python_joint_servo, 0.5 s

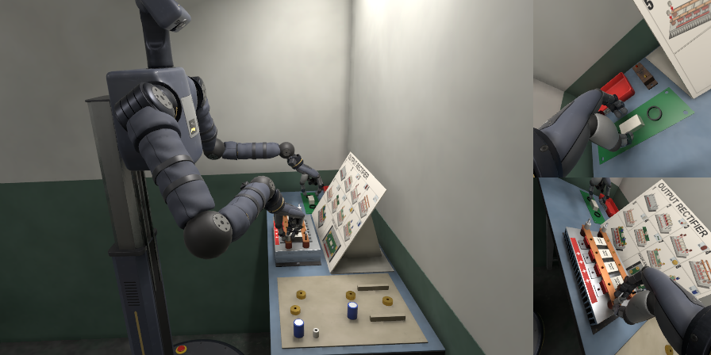R joints 35 38 -76 118 19 -58 40, 396 -34 938, 2 2 -100, 75 67 3, 12, tips 16 32 124, 24 58 125, 7 60 125, -10 43 56, -22 42 51. L joints 2 39 -2 88 38 -52 2, 515 433 898, 0 0 -100, -100 -3 0, 36, tips 15 -21 125, 24 -73 125, 6 -73 125, -10 -40 66, -22 -39 60. Torso joints 867. Base. Camera 369 -1039 1475, -3 95 -32, 100 2 -4
right.servo_j([0.604, 0.668, -1.325, 2.063, 0.331, -1.007, 0.696])
right.gripper.move(0.012)
right.move_thumb(0.016, 0.032, 0.124)
right.move_index(0.024, 0.058, 0.125)
right.move_middle(0.007, 0.060, 0.125)
right.move_ring(-0.010, 0.043, 0.056)
right.move_little(-0.022, 0.042, 0.051)
left.servo_j([0.039, 0.686, -0.037, 1.532, 0.663, -0.908, 0.040])
left.gripper.move(0.036)
left.move_thumb(0.015, -0.021, 0.125)
left.move_index(0.024, -0.073, 0.125)
left.move_middle(0.006, -0.073, 0.125)
left.move_ring(-0.010, -0.040, 0.066)
left.move_little(-0.022, -0.039, 0.060)
torso.move(0.867)
base.move(0.000, 0.000, 0.000)

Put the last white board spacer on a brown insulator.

right.servo_j([0.695, 0.767, -1.285, 2.202, 0.466, -1.075, 0.686])
right.gripper.move(0.024)
right.move_thumb(0.015, 0.028, 0.124)
right.move_index(0.023, 0.067, 0.125)
right.move_middle(0.007, 0.067, 0.125)
right.move_ring(-0.010, 0.041, 0.063)
right.move_little(-0.021, 0.038, 0.057)
left.servo_j([0.038, 0.684, -0.037, 1.532, 0.660, -0.906, 0.041])
left.move_middle(0.006, -0.072, 0.125)
left.move_ring(-0.010, -0.040, 0.065)
left.move_little(-0.021, -0.039, 0.059)
torso.move(0.868)
